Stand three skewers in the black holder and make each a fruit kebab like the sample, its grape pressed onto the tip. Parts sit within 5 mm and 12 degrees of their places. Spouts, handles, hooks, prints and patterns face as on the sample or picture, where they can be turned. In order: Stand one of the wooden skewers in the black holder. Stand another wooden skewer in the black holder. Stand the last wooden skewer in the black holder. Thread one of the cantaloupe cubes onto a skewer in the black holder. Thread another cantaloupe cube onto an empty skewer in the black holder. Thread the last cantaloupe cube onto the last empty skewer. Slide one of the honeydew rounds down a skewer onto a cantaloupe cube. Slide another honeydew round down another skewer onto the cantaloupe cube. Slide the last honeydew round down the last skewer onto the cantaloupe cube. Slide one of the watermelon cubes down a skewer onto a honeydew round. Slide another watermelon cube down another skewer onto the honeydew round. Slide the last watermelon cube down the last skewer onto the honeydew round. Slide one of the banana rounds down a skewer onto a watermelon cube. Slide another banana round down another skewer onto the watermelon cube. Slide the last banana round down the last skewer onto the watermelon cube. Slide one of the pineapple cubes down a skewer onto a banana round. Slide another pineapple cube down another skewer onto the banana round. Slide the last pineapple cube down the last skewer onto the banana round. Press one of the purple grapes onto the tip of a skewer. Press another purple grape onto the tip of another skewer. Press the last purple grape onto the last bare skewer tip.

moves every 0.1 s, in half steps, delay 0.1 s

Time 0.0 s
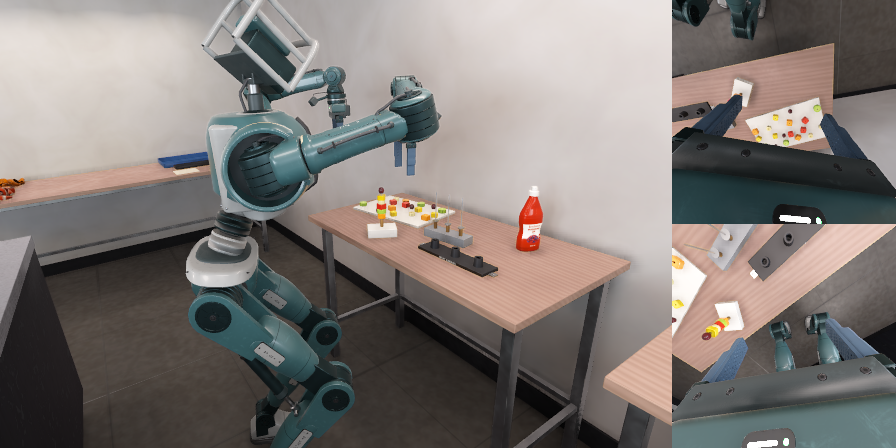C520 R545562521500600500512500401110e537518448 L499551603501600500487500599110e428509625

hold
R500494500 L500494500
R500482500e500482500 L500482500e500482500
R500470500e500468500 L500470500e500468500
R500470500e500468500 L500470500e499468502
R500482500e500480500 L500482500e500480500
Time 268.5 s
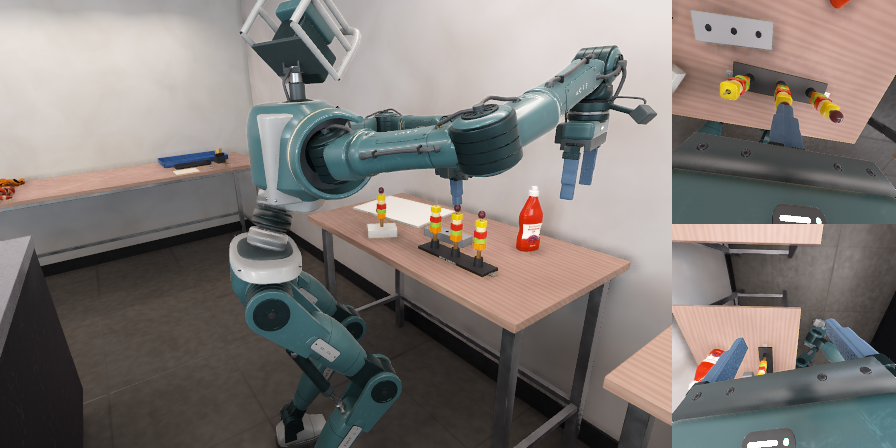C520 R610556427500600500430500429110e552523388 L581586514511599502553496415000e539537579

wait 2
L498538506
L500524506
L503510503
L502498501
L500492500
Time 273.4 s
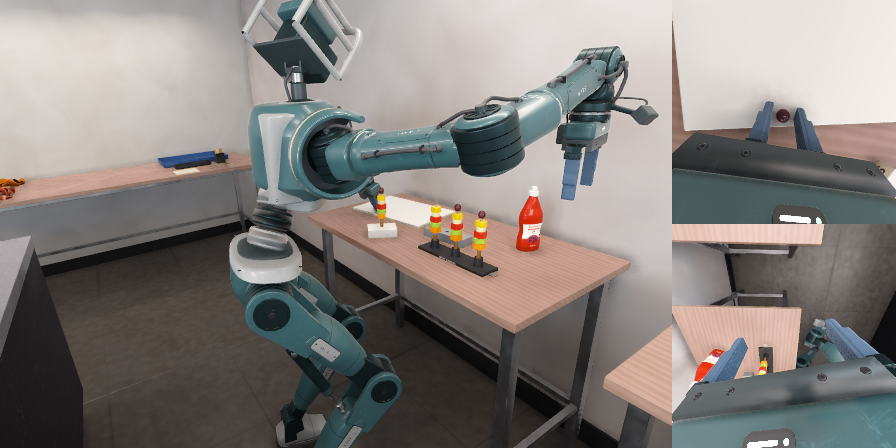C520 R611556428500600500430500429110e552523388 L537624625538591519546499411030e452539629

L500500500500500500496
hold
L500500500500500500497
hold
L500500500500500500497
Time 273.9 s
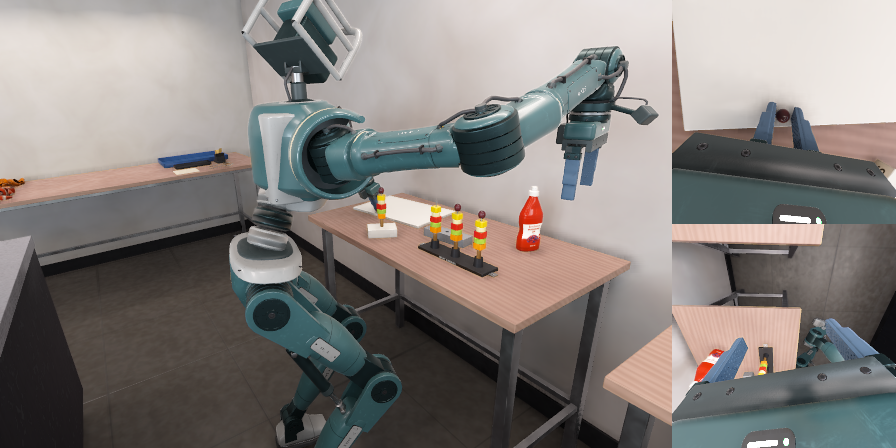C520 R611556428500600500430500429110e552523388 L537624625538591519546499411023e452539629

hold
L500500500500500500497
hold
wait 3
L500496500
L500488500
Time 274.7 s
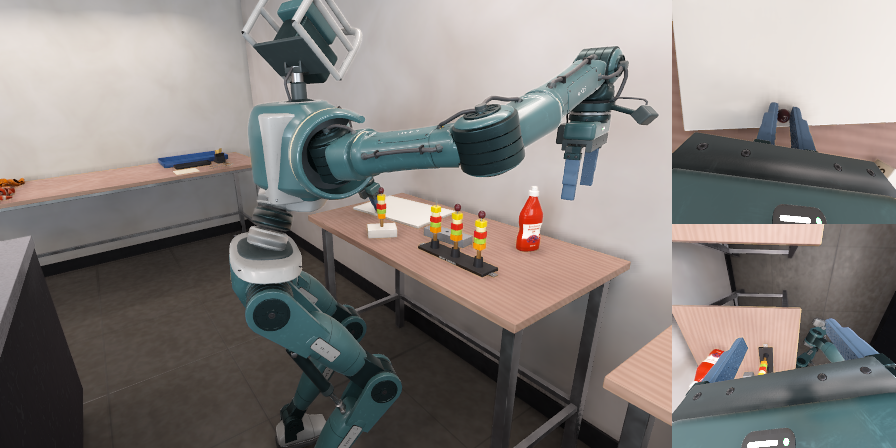C520 R611556428500600500430500429110e552523388 L537624625538591519546499411018e452539629

L501478496
L507470492
L519458477
L529450459
L539442444500498500500
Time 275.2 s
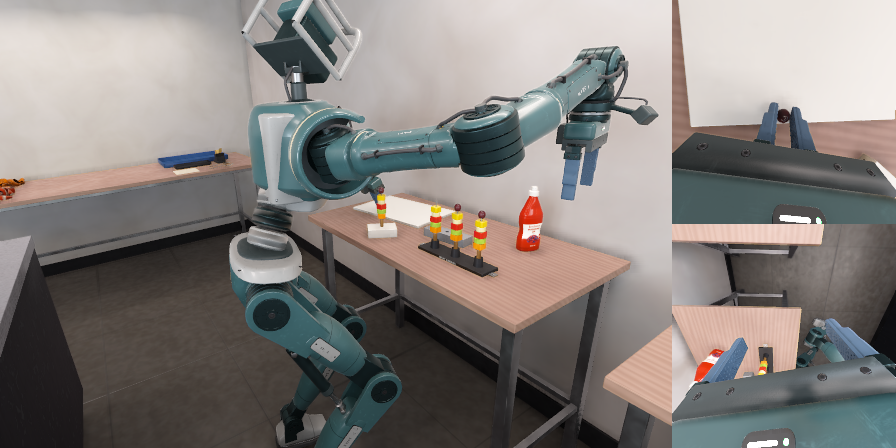C520 R611556428500600500430500429110e552523388 L539617623538591519546499411018e451538629

L544440435
L545440427500498500500e564506505
L543444424500498500500e571502503
L537450418500498500500e578500500
L531458409500496500500
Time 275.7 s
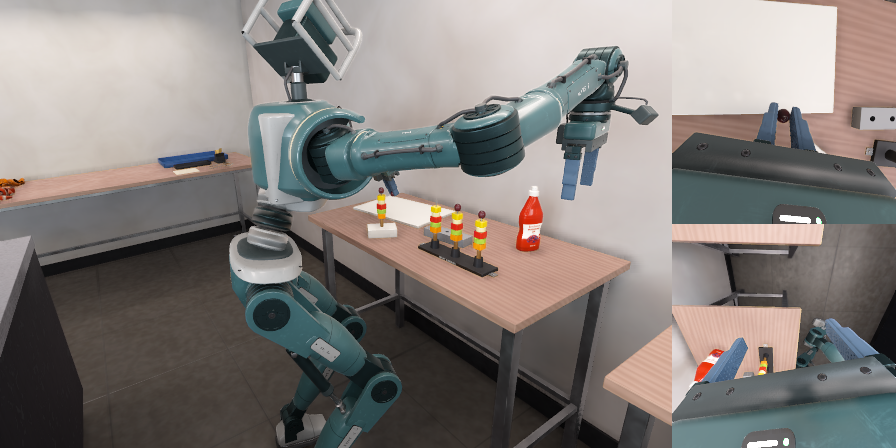C520 R611556428500600500430500429110e552522388 L551601605538591519547499412018e465539630

L523466404
L514474399500498500500
L510480398500498500500
L513480396500496500500
L515478397
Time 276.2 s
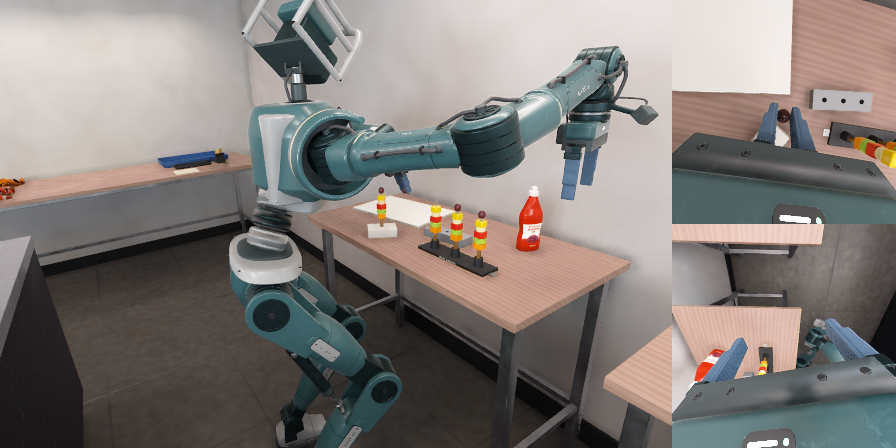C520 R611556428500600500430500429110e552523388 L557592578537591520549499413018e491541626

L514478399500498500500e602494444
L514478399e600488431
L516476400500498500500
L516478400e585476419
L514480403498498499500e574462420
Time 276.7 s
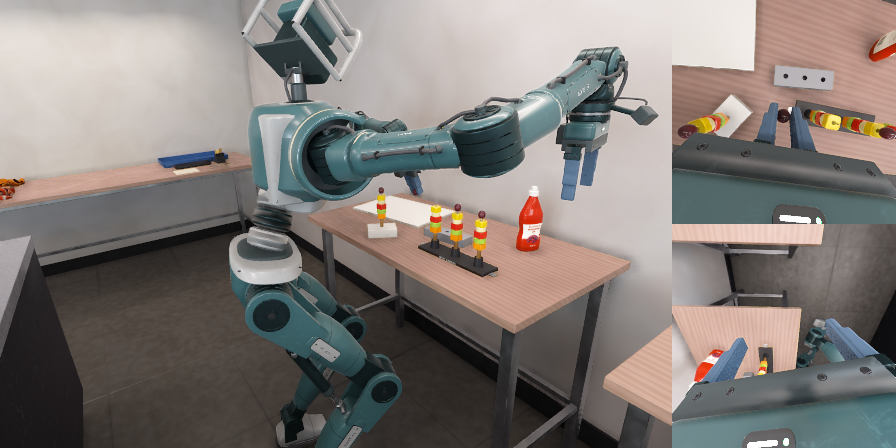C520 R611556428499600500430500429110e552523388 L561586549536591522552500414018e519540609

L511486419e554456430
L511492438e537460441
L509496463e520480467
L504498482e508498482
L502498494
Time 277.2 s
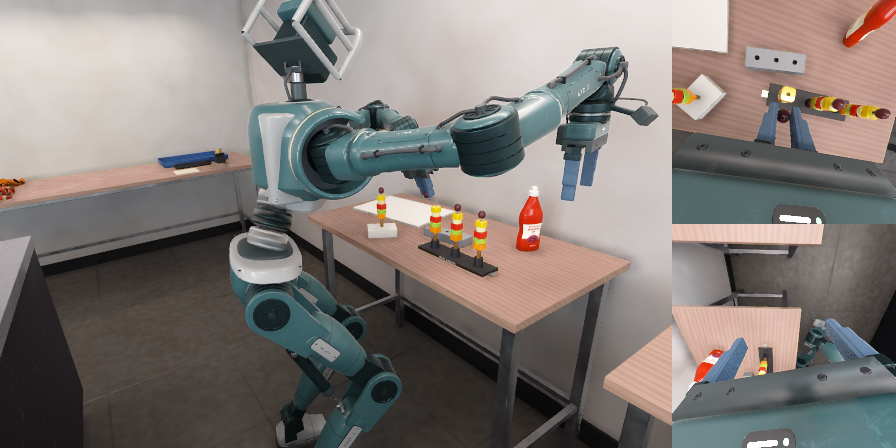C520 R611556427499600500430500429110e552523388 L564582530536591522553499415018e533530592

hold
hold
hold
hold
L503500503
L509500505
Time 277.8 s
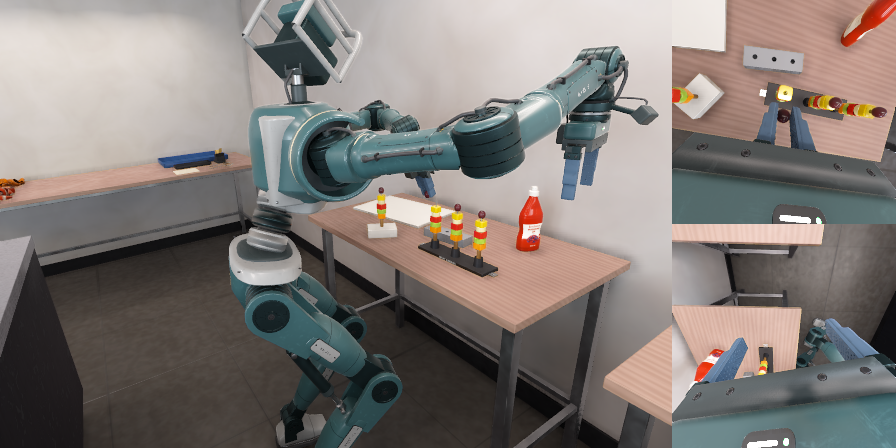C520 R611556428500600500430500429110e552523388 L564582529536591521552499415018e533530591

L523502514
L533504520
L531508519
L523512514
L511516506
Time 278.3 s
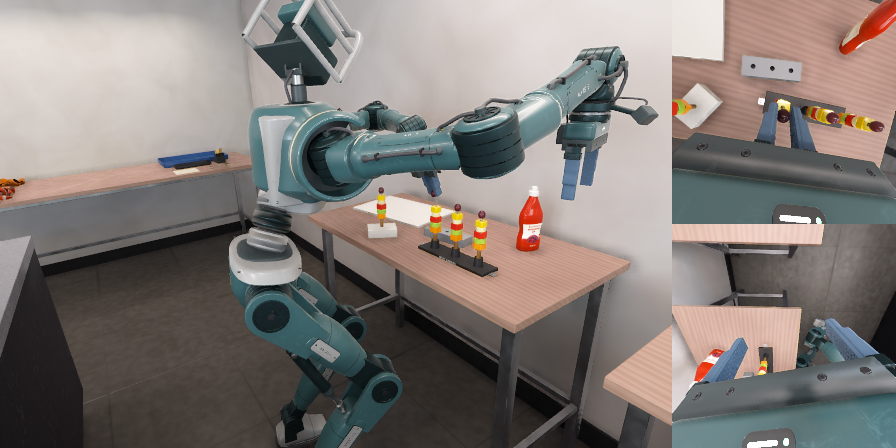C520 R611556428499600500430500429110e552523388 L570583533536591521552499415018e532531594

L504518501
L500518500
L500516500
L500514500
L500510500
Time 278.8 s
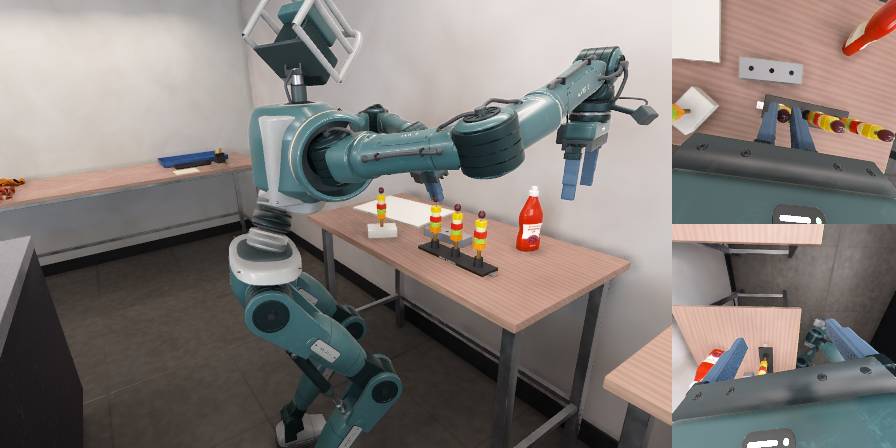C520 R611556428499600500430500429110e552523388 L572588534536591521552499415018e532534594

hold
hold
L500502500500500500513
hold
L500500500
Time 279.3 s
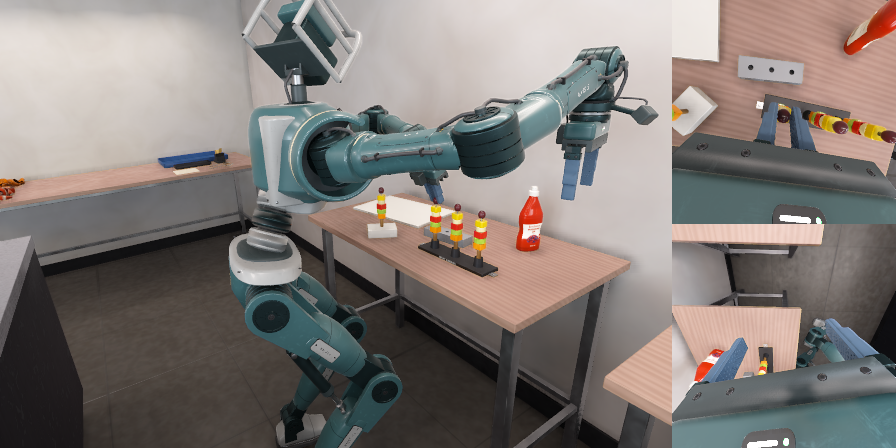C520 R611556428500600500430500429110e552523388 L572589534536591521552499415022e532534594

hold
L500498500
hold
hold
L500498500499500502500
L500496500499500504500
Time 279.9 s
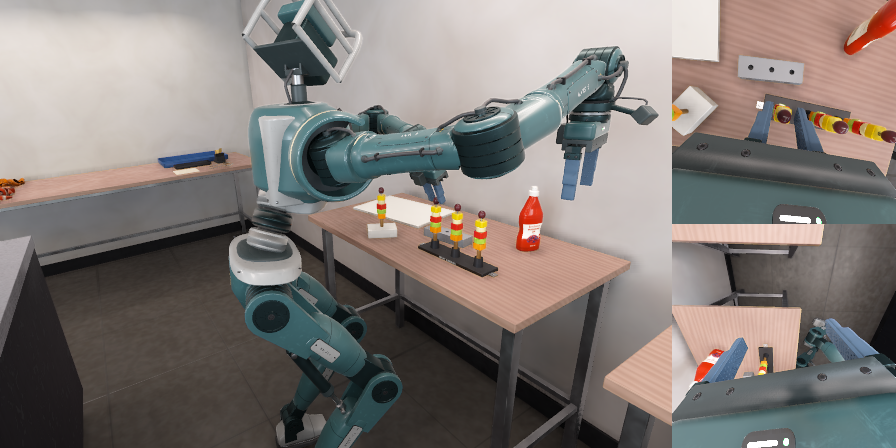C520 R611556428500600500430500429110e552523388 L572589534536591521552499415031e532534594

L498492499495500509500
L496490499491500514500
L497488497490500518500
L497486497489500519500
L496486499489500519500
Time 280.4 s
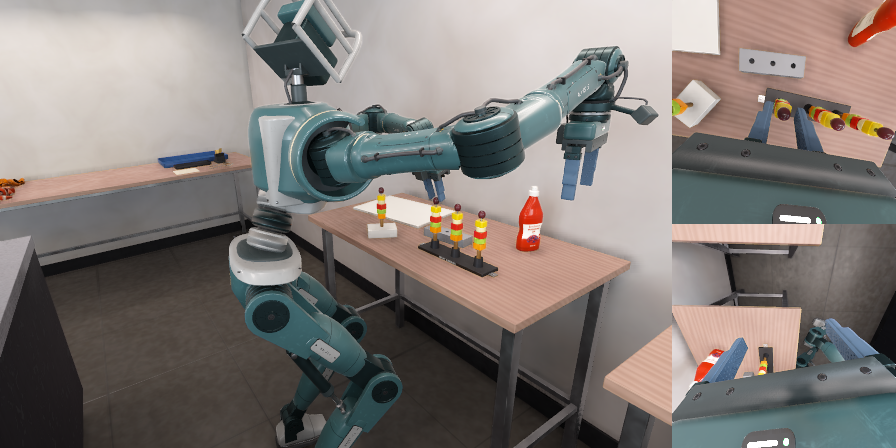C520 R611556428500600500430500429110e552523388 L571587533527595516552499415031e531534595

L496488499489500519500
L499492497489500519500
L499498497490500516500
L498500499494500511500
L498500499496500505500
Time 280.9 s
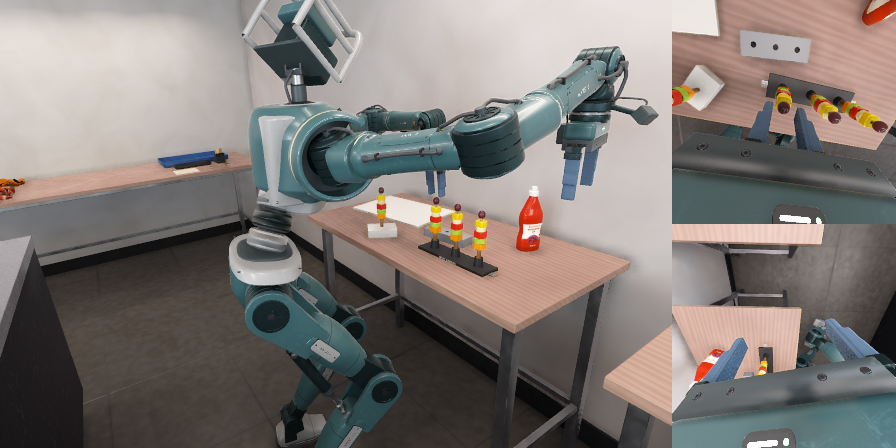C520 R611556428500600500430500429110e552523388 L571584533510599505552499415031e530535596

hold
hold
L500500500500500500469
hold
hold
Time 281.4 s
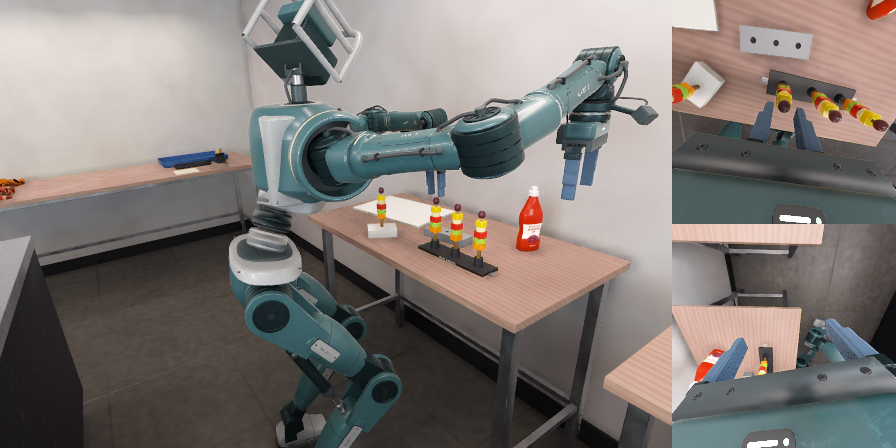C520 R611556428500600500430500429110e552523388 L570584533508600503552499415025e530535596

hold
hold
hold
hold
L500502500
L500506500
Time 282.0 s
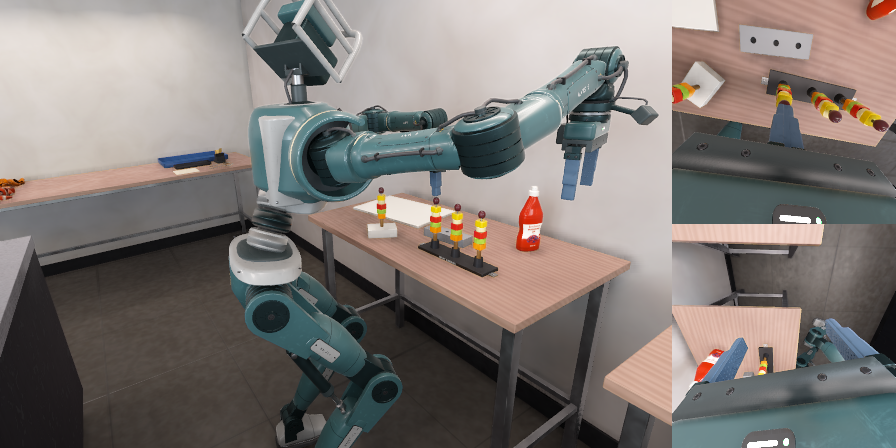C520 R611556428500600500430500429110e552523388 L570584533508600503552499415000e530535596

L500510500
L499514502
L499518502
L499524502
L499534504
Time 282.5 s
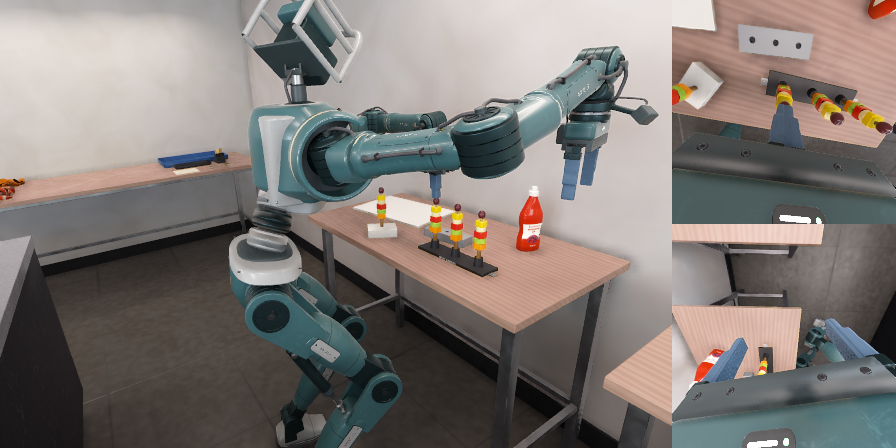C520 R610556428500600500430500429110e552523388 L571586533508600503552498415000e530536597

L496544505
L495548507
L495552507
hold
hold
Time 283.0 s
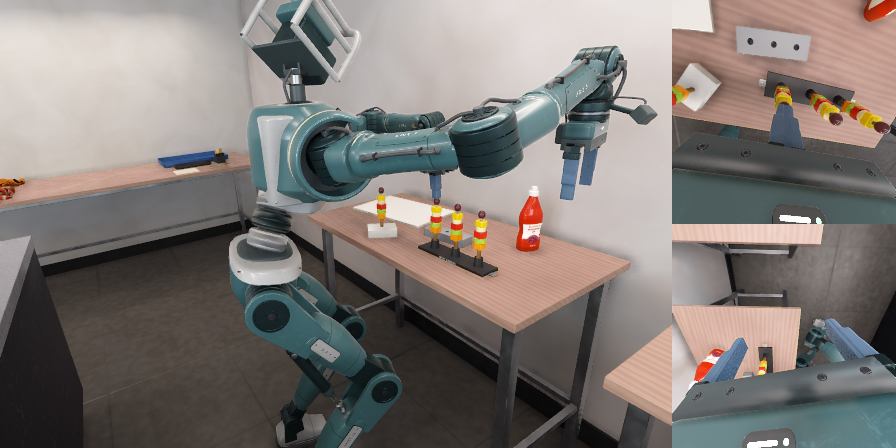C520 R610556427500600501430500429110e552523388 L571586533511599503552497415000e530537597

L494538504
L497524503
L499510502
L499496502
L498492499
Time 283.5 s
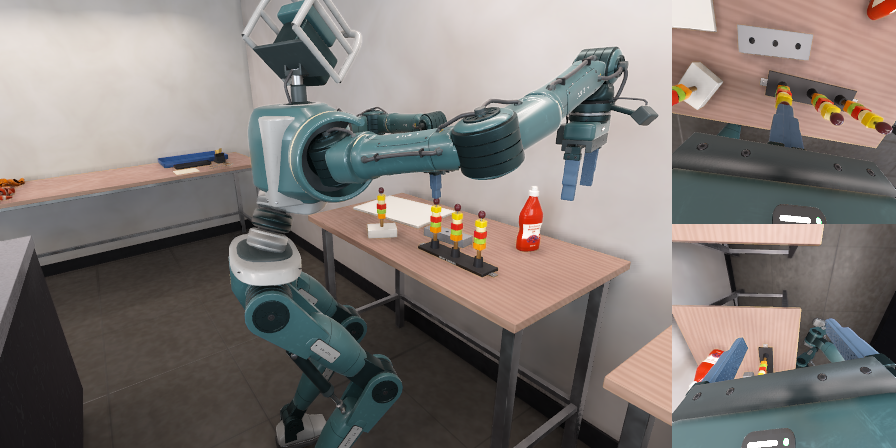C520 R611556428500600500430500429110e552524388 L571586533508600503552498415000e530537597

L499486497
L489478494
L479470488
L459470479
L447472471500500500540
